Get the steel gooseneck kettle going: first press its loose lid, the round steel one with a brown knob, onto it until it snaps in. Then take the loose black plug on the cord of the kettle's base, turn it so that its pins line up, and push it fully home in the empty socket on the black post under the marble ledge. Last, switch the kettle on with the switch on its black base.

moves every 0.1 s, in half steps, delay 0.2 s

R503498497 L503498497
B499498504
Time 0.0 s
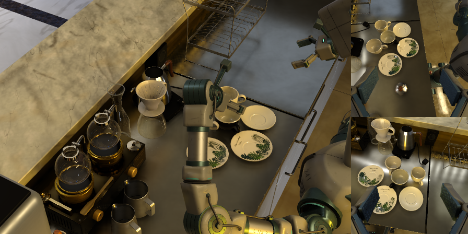C544 R603758595423556532531488594096e704768610 L539741517542568560581501442096e522762430

R500496497 B496494514
R501496499 B492488529
B488482542
L509494503 B486477553
B484473562
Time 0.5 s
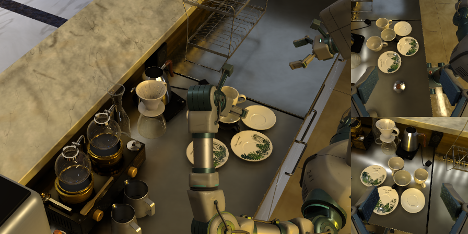C544 R599757593421556526523488597096e700768617 L541742510537568564586501449096e533762423

B482470569
B481469572
B481470572
B482472569
B484474563
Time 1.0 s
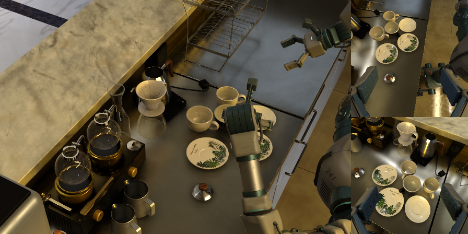C544 R591757591417556504498488599096e681768639 L556741497519568571596501472096e569762409

B486477555
B488482544
B492487531
B496493516
hold
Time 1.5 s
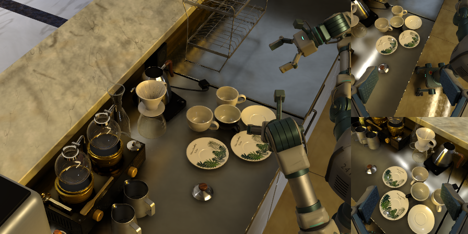C544 R584758588418556488479489597096e664768651 L568741489506568573600502491096e598762404

hold
hold
hold
hold
hold
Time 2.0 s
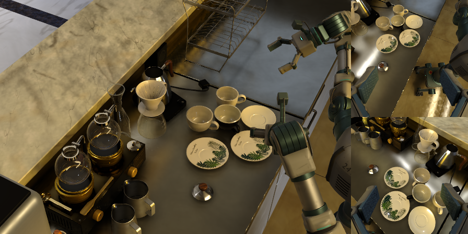C544 R584757586418556488478488597096e663768652 L568741487505568573600501492096e599762404

hold
L502498499
hold
hold
R502498499
R499498504498502501500
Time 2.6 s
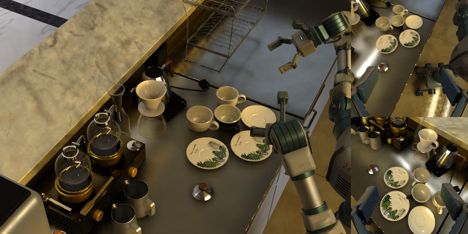C544 R584758587418556488478488597096e663768652 L569741488505568573600501492096e599762404

R495500512494504500500
R490504522489504499500
R485508532487506498500e493532513
R477514539482508497500e494538514
R472520543478510497500e485548517
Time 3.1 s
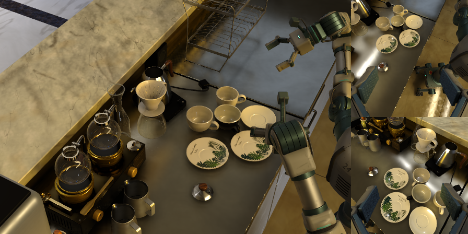C544 R581759592418556487481496598096e662774654 L568741488505568573600501492096e599762404

R466528544477510495500e476556518
R459538544477510493500e469562516
R451546538474510491500e458566513
R445554526474508491500e448570508
R439564513474504489500e442570504 Le498502501
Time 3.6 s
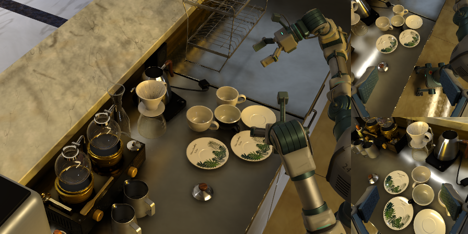C544 R572767603420556481489517598096e656786658 L568741488505568573600501492096e599762404

R434570496477502486500e432568498
R429572474481500485500e421560489
R428576451484496484500e412560482
R430576430489494485500e403556472
R432570410493492485500e398542463
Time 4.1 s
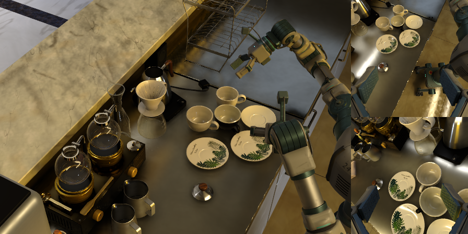C544 R551789600428562468494540591096e634809657 L568741488505568573600501492096e599762404

R439564393498488486500e398530455
R447560380504486486500e395520445
R457556371510486491500e399508440
R469550369513486494500e406496433
R480544372518486496500e413488431
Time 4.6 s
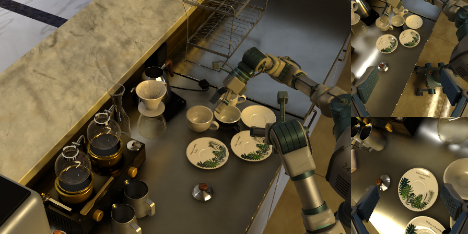C544 R534808570441571461489541591096e605815644 L568741488505568573600501492096e599762404

R487538380521486500500e421480429
R494536389521486502500e429474428
R500532401522488503500e441472433
R504528415523490505500e451468438
R507524429521492508500e459468444
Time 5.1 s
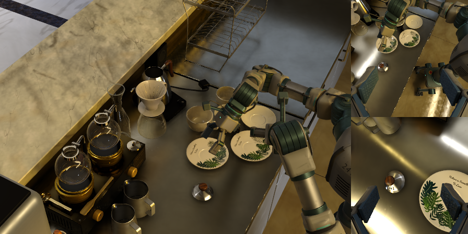C544 R531820539446579469478522595096e585809625 L568741487505568573600501492096e599762404

R507522441519492509500e467474450
R504516455517494507500e476476457
R504510467513494507500e483480466
R505508477508496506500e488488476
R504504486506498505500e493494483
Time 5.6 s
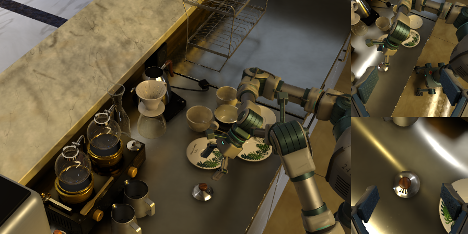C544 R531826523443579480470503595096e576801612 L568741487505568573600501492096e599762404

R503498495e497494490
Re499502498
hold
hold
hold
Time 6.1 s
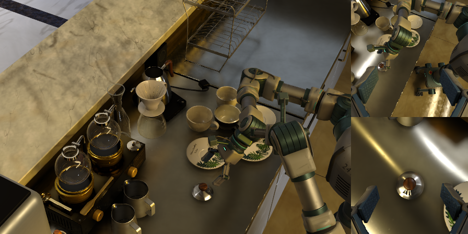C544 R532827521441579481469500595096e576800610 L569741487505568573600501492096e599762404

hold
hold
R503496503
R504494505
hold
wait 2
